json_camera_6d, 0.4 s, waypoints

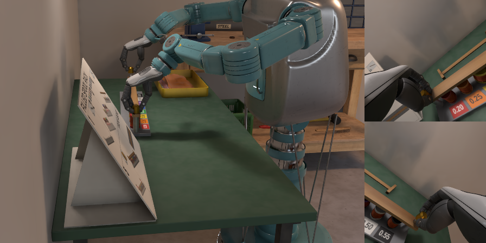R -202 -209 1811, -19 92 33, -98 -17 -7, 14, tips 15 30 124, 21 60 126, 4 59 125. L -142 -42 1426, -12 94 31, 95 3 30, 7, tips 14 -35 123, 23 -51 123, 2 -62 125. Base. Camera 535, 3 -94 -34
{"right": {"position": [-0.202, -0.209, 1.811], "rotation": [0.005, 0.339, -0.941, -0.982, -0.174, -0.068], "gripper": 0.014, "thumb": [0.015, 0.030, 0.124], "index": [0.021, 0.060, 0.126], "middle": [0.004, 0.059, 0.125]}, "left": {"position": [-0.142, -0.042, 1.426], "rotation": [-0.273, -0.329, 0.904, 0.954, 0.027, 0.298], "gripper": 0.007, "thumb": [0.014, -0.035, 0.123], "index": [0.023, -0.051, 0.123], "middle": [0.002, -0.062, 0.125]}, "base": [0.000, 0.000, 0.000]}

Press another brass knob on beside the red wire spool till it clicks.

{"right": {"position": [-0.203, -0.208, 1.811], "rotation": [0.005, 0.340, -0.940, -0.983, -0.173, -0.068], "gripper": 0.000, "thumb": [0.016, 0.046, 0.119], "index": [0.021, 0.049, 0.122], "middle": [0.004, 0.054, 0.124]}, "left": {"position": [-0.143, -0.040, 1.422], "rotation": [-0.279, -0.326, 0.903, 0.954, 0.013, 0.300], "gripper": 0.000, "thumb": [0.017, -0.050, 0.118], "index": [0.020, -0.048, 0.121], "middle": [0.004, -0.053, 0.122]}, "base": [0.000, 0.000, 0.000]}
